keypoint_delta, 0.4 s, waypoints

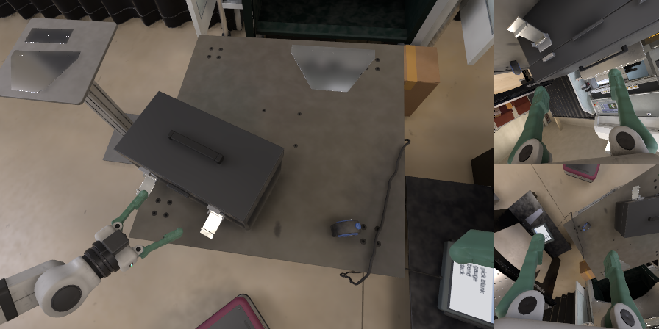R 185 227 -29, 0 100 0, -58 0 82, 100. L -241 572 117, 58 41 70, -71 -17 69, 100. Camera 799, -8 93 37, 100 9 0

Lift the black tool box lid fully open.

R500500500 L481517501456520499489488537
